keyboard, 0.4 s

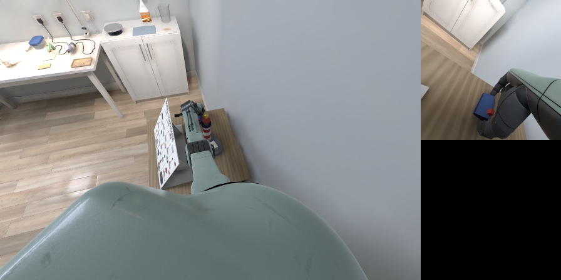R -80 840 708, 23 97 -1, 5 0 100, 45, tips 20 12 148, 20 100 150, 8 52 89, -13 49 79. Base. Head 35 58. Camera 1623, 0 85 53, 100 0 0

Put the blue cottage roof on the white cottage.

> x9 thumb 0 6 0 index 0 -6 0
